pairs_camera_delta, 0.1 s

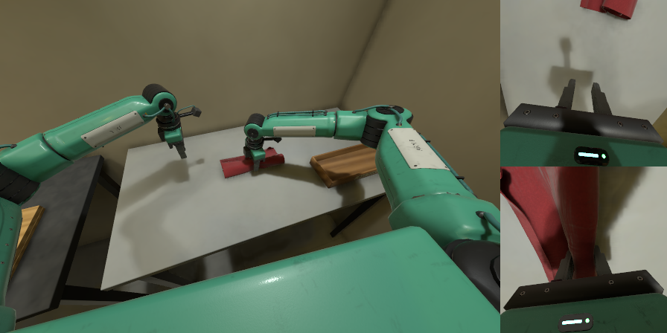R 19 -6 748, 0 65 76, 34 71 -61, 33. L -256 -56 634, 0 64 77, 34 72 -60, 30. Base. Head -13 50. Camera 584, 0 -64 -77

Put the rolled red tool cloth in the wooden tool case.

R: position x=+1 y=+2 z=-1 grip=-10 | L: position x=+0 y=+0 z=+0 | base forward=+0 left=+0 turn_left=+0.0
